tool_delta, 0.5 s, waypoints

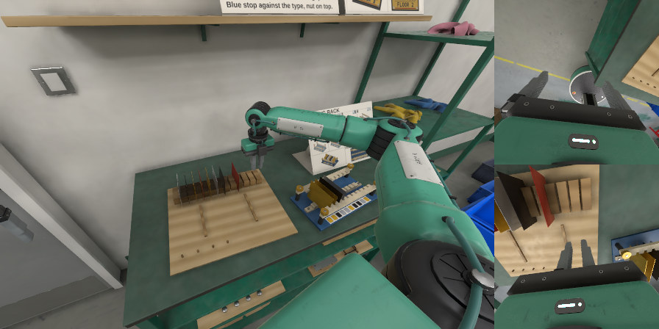R 38 463 576, 1 100 -1, 92 0 39, 18. L -507 361 185, 0 100 0, 85 0 53, 110. Base. Head -32 38. Camera 624, 0 62 78, 100 0 0

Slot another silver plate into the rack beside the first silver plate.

R589350515500501507500 L500499500500500500500 B500500500
